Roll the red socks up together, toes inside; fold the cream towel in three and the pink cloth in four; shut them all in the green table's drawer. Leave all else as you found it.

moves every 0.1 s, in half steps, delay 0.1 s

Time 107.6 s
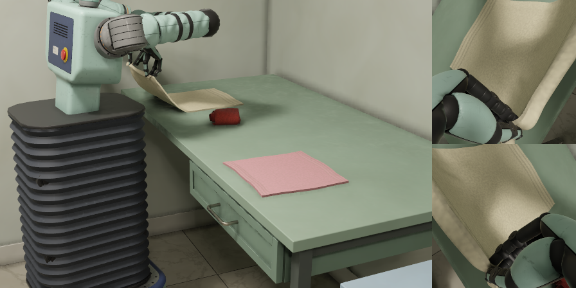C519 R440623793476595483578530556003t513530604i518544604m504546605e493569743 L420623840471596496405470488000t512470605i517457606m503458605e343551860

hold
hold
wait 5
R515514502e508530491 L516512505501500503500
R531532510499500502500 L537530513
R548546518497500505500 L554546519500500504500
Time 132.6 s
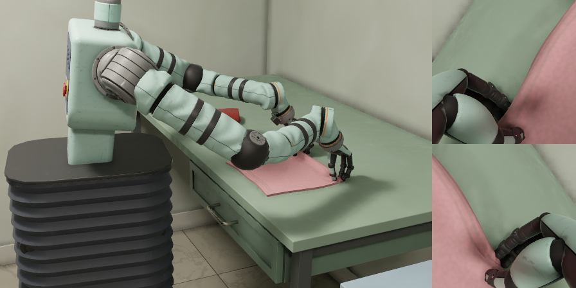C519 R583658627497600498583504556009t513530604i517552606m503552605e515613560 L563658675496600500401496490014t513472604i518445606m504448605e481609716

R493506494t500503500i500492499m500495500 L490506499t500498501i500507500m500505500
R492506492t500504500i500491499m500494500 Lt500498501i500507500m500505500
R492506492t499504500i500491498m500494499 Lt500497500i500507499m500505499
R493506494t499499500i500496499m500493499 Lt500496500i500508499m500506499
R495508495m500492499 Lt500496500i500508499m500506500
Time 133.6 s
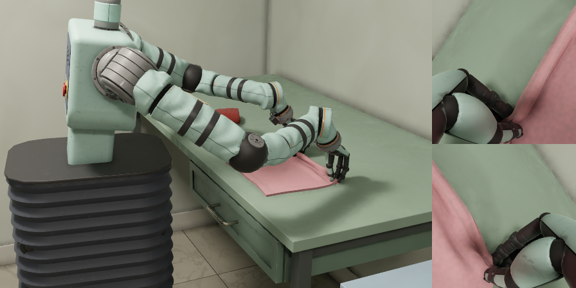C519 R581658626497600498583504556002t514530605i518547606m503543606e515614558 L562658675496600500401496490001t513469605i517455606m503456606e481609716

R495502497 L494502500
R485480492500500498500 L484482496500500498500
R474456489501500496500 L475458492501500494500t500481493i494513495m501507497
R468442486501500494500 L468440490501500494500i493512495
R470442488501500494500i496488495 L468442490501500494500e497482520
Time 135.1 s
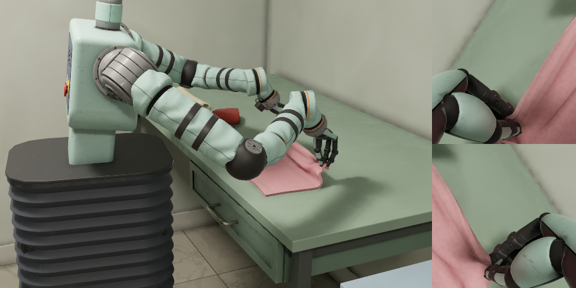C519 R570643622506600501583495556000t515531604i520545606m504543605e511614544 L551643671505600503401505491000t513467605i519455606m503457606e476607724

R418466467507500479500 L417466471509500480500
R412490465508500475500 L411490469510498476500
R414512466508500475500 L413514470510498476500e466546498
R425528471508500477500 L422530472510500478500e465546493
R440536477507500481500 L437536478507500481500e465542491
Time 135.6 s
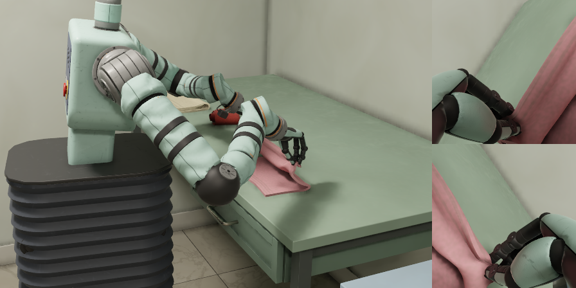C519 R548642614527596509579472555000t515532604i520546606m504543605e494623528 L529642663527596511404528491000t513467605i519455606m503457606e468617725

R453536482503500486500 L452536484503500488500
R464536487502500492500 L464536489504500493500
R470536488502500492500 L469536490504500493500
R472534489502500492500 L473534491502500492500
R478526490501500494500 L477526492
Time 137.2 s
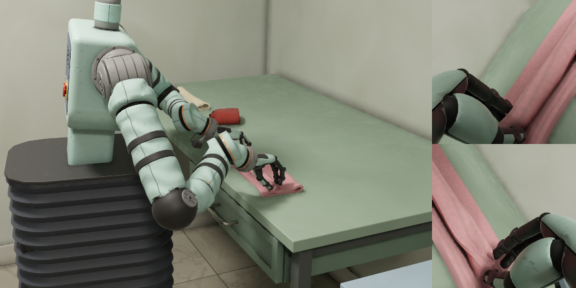C519 R537655609538592512575462554029t513519605i519561606m503561605e477629522 L518654659536592515408538492036t513485605i518436608m503436606e460625723

R498492501t500495500i499505499 L498492500i499494497
R498492501 L496492499t500501500i500498499m500496500
R492490498500500502500i500499500 L492492498
R479488493499500506500 L481490493499500506500
R471480491495500513500 L471478491496500516500
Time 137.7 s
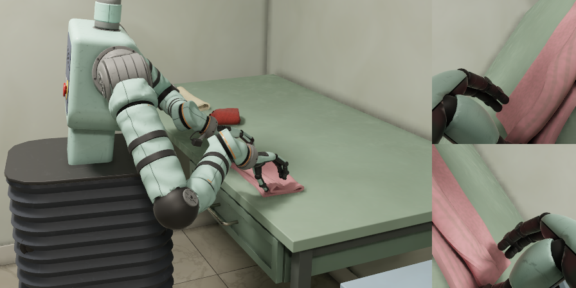C519 R536653609536592512576463554045t513510605i518568605m504568605e477629521 L517653658536592514407537492055t513494605i518427605m504428605e459627722

R470460488492500525500 L469460490492500525500e494514484
R478446482490500531500 L479454495490506531500
R496452468490500524500 L500466502498524531500
R514460454494502515500 L516480508503538530500
R522468444496502509500 L522488510505546528500
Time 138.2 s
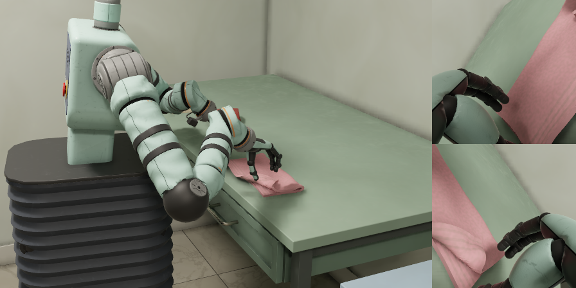C519 R531643602517598505581483555045t513511605i518568605m504568605e484620517 L512645657513599508401512503055t513494605i518427605m504427605e462623724

R521472441498502508500 L524494510506550524500
R520474439498502508500 L524498512506550524500
R520474439499502506500 L524498512506550524500
R521474439499504506500 L524500512506550524500
R521476439497504505500 L524500510506548524500
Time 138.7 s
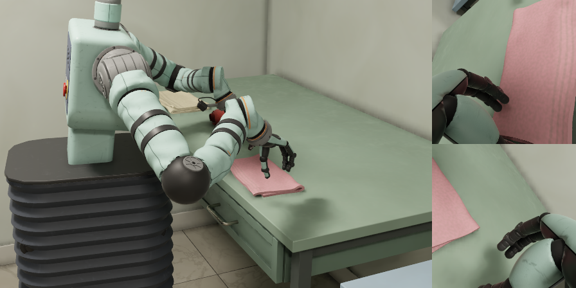C519 R537636586510599504583489554045t513511605i518568605m504568605e481603504 L519645660493599514413487548055t513494605i518427605m504427605e469608731

R521476441497502505500 L522500510506548524500
R521474441499502506500 L518502511502548517500
R521474441499502506500 L510502509487544503500
R519474441497502505500 L504504507476538490500e465536510
R519474443497502505500 L498508510468536481500
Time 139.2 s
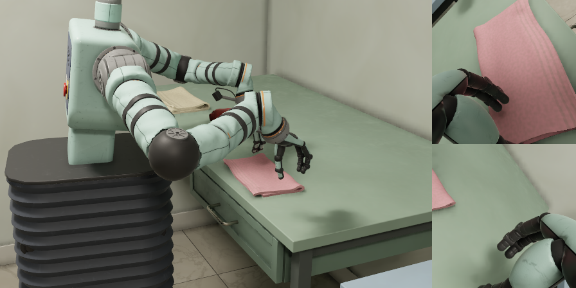C519 R544630569504600502585495553045t513511605i518568605m504568605e476588496 L524646662488598516444480581055t513494605i518427605m504427605e469608731

R517476449499502506500 L496508509466532479500
R515482458499502506500 L497508505473524483500
R509488471 L497506503482516489500
R503492486
hold
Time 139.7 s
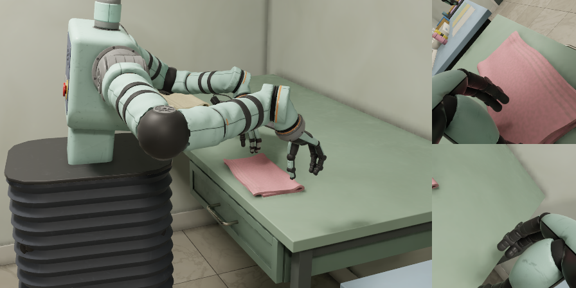C519 R547626558500600501586499552045t513511605i518568605m504568605e474581495 L524648663503600494463507593055t513494605i518427605m504427605e460615733

hold
hold
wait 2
R496498501
hold
hold
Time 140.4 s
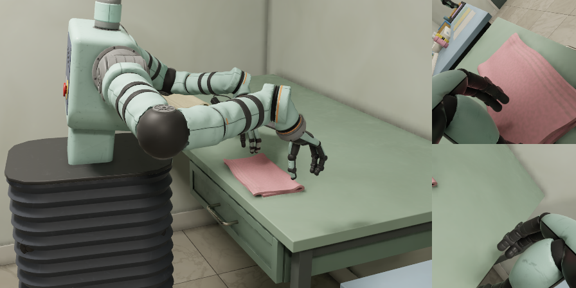C519 R547626557500600501586500551045t513511605i518568605m504568605e474581495 L524648663503600493464507593055t513494605i518427605m504427605e460615733

L497516497498504500500t500498500i500503500m500502500
L493534494498506500500i500502500m500501500
R498496501 L493540494500506500500t500492500i500506500m500503500
L495536497500506500500t500499500i500501500m500501500
L496526499500504498500t500494500i500505500m500503500
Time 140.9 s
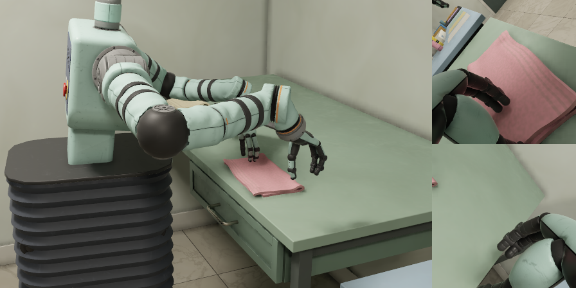C519 R547626558500600501586500551045t513511605i518568605m504568605e474581495 L523657661502600492468508594047t513490605i518432605m504430605e458619731

L496514499t500501500i500500501m500502500
Li500499500
L498508501i500499500
hold
Li500499500
L498506501t500498500i500502500m500503500
L499506498498500501500t500495500i500505500m500505500
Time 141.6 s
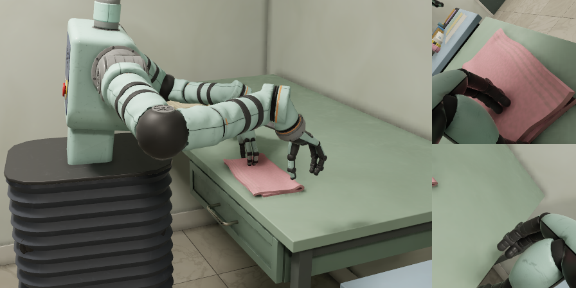C519 R547626557500600501586500551045t513511605i518568605m504568605e474581495 L523658661503600493469508595046t512490604i518432605m503431605e458620730

L501506494496500499500
L502506492496500499500i500505500m500505500
L500506494496500499500i500505500m500505500
L500506494496500499500i500505500m500505500
L500508494494500499500i500505500m500505500
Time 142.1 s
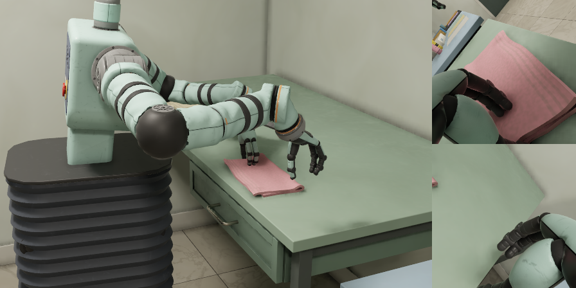C519 R547626558500600501586500551045t513511605i518568605m504568605e474581495 L523657660504599490469510594040t512490604i517439605m503437605e459621729

L500508494492500498500i500505500m500505500
L499508496492500498500i500505500m500505500
L500508494492500498500i500505500m500505500
L501510494490500498500t501498500i500505500m500505500
L501510494486500497500i500505500m500505500
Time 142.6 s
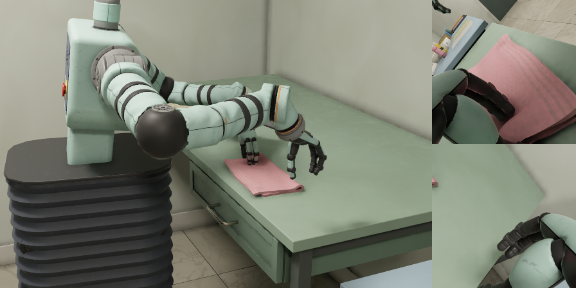C519 R547626558500600501586500551045t513511605i518568605m504568605e474581495 L524657658505599486469515594034t512492604i517446605m503445605e458622728

L500512494487500495500i500505500m500505500
L499512496489500495500t500497500i500505500m500505500
Li500505500m500505500
Li500506500m500505500
Li500506500m500506500
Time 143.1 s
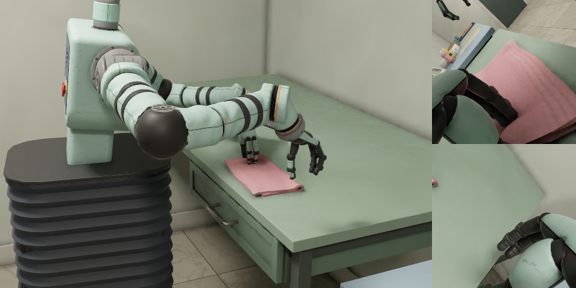C519 R547626558500600501586500551045t513511605i518568605m504568605e474581495 L524657657507598480469521593030t512495604i518453606m503452606e456623728

Li500506499m500506500
Lt500496500i500506498m500506499
Lm500506499
L499512496t500490500i500503499m500502499
L500500492t501484499i499505498m500502498
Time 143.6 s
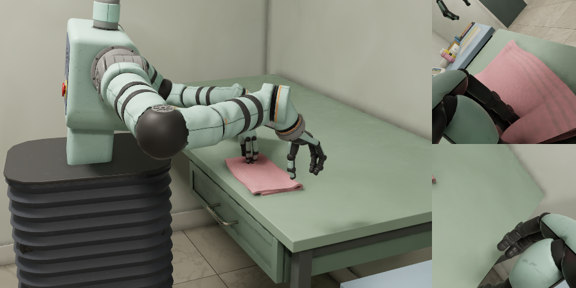C519 R547626558500600501586500551045t513511605i518568605m504568605e474581495 L524657658507598480469521593022t513495604i518461604m503459605e456623728

L501486488t501478498i499509496m500504497
L501470486t501480497i499510495m501506498
L499464489t501484497m501506499
L497476495t501485497
Lt501484497m500505498
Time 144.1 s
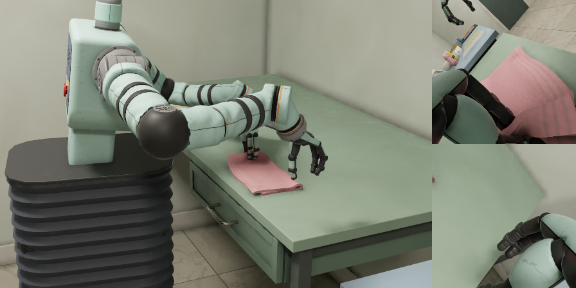C519 R547626557500600501586500551045t513511605i518568605m504568605e474580494 L525652655508597479470523593007t513483604i516464603m504463604e458622728

Lt501483497
Lt501483496
L500494498t501483496
L503482486505500503500e519494490
L507470473511500505500
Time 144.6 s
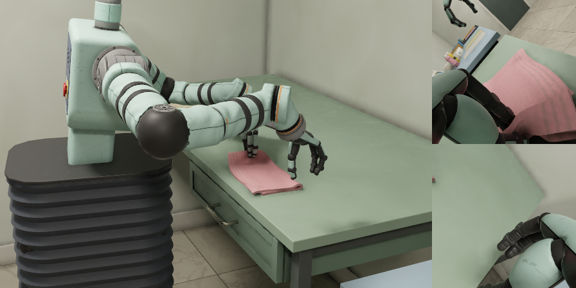C519 R547626558500600501586500551045t513511605i518568605m504568605e474580495 L525651654508597478470523592006t513482604i516463604m505463605e458622728

L515456450521500507500
L521446431529500509500
L525456418534500511500
L528474412538500512500
L528500412540500512500
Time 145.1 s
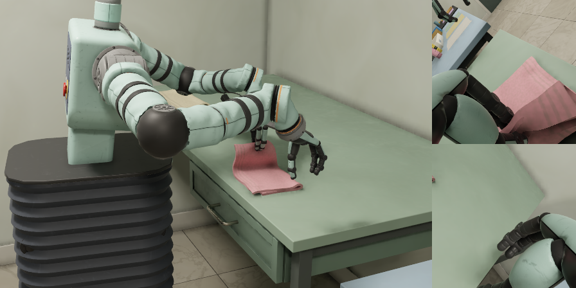C519 R547626558500600500586500551045t513511605i518568605m504568605e474580495 L531641637498600504469496595006t513482604i516463603m505464604e485606712

L525520416538500512500
L519528433529500507500
L512530452519500505500
L509532463514500503500
L508534467512500503500
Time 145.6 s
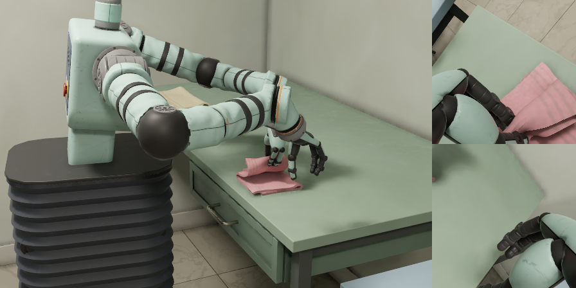C519 R547626557500600501586500551045t513511605i518568605m504568605e474580495 L537647619489594532471466589006t514482604i516463603m505464604e495598685

L506530475510500502500
L502520482506500501500
L500508492502500499500
hold
hold
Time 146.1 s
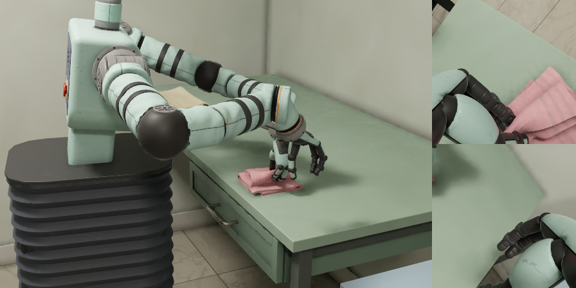C519 R547626557500600501586500551045t513511605i518568605m504568605e474580495 L539653614487591539471459587006t514482604i516463603m505464604e495598676

hold
L498498501
hold
L496498501
hold
hold
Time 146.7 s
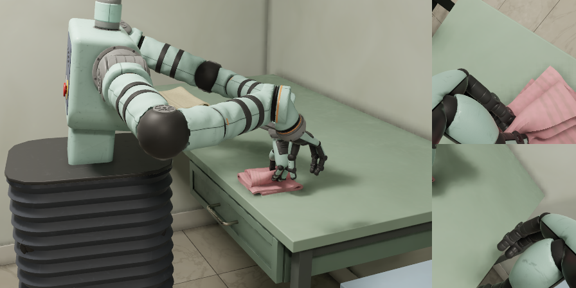C519 R547626557500600501586500551045t513511605i518568605m504568605e474580495 L538653614488592538471460587006t514482604i516463603m505464604e495598676

L497496503i500509496m499504498
L497494503t500492499i501497501m498493501
Lt499508501i502474504m498472503
L497492503t499520501i501460503m500457502
L497492503t499522500i501457499m501467499
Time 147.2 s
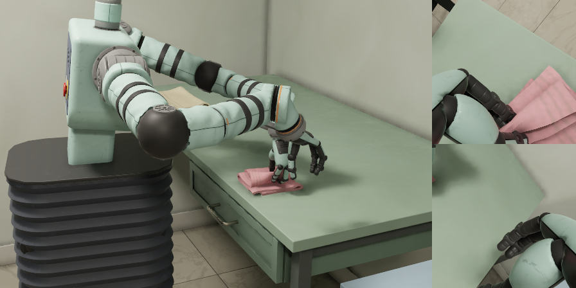C519 R547626557500600501586500551045t513511605i518568605m504568605e474580495 L538652614488592538471460587034t513488605i518444608m502439608e495598677

L497492503t500515499i500475497
L498492501t500506499i500488497m500493498
L496492499i500496498
L498492493496500499500i500496498m500498500
L501488486490500498500i500496498
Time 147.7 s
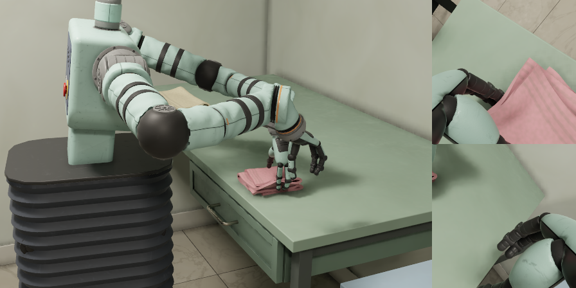C519 R547626558500600501586500551045t513511605i518568605m504568605e474580495 L538651614488592537471461587069t512503605i517422607m503420605e495598677

L506480475483500494500i500497498
L510472468473500491500i500497498
L504462483464500489500i500497498
L495458511458498485500i500496498
L483470549457494483500i500496498
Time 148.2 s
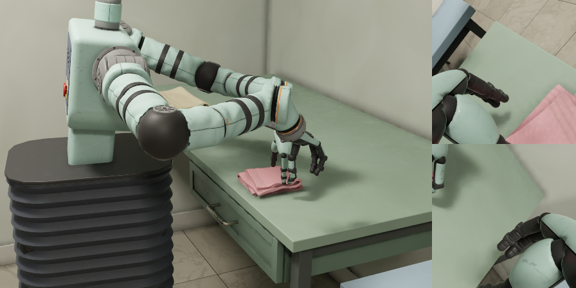C519 R547626557500600501586500551045t513511605i518568605m504568605e474580495 L540644608497599511468488594069t512503605i517423607m503420605e493602685

L474486580457488483500i501496498e440576623
L468496595457486483500i501496498e416582619
L466502595459486483500i500496498e404574604
L472504578468488488500i500497498e413556575
L480504555478492490500i500497498
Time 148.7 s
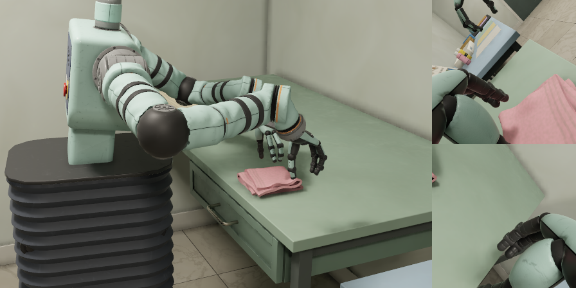C519 R547626558500600501586500551045t513511605i518568605m504568605e474580495 L534642629513596475459529586069t512503605i517422607m503420605e472621715

L488502530489496495500i500497498
Li500496498
Li500496498
Li500496498
L498502501498500500500t500497500i501493498m500502500
